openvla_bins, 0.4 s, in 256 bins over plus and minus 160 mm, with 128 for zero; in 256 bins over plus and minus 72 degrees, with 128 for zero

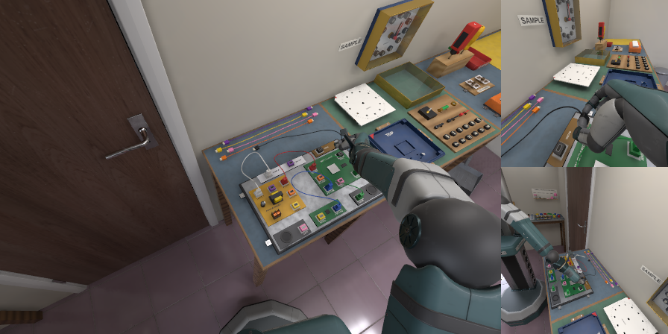R 314 -89 833, -38 -8 92, 85 -42 32, 3, tips 18 34 106, 18 58 108, 6 45 62. Base. Head 77 58. Camera 742, 0 -52 -85

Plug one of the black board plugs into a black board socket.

136 138 150 115 126 128 0 128 124 130 127 131 130 128 128 128 128 128 128 128 128
